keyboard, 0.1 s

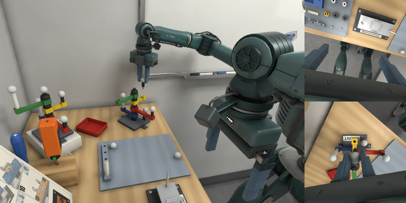R -23 353 857, 0 100 1, 89 0 -46, 22. L 155 283 286, 0 100 0, -29 0 96, 110. Base. Camera 555, 2 47 88, 100 -5 0

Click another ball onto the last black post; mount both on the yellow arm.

R> f6 w1 x22
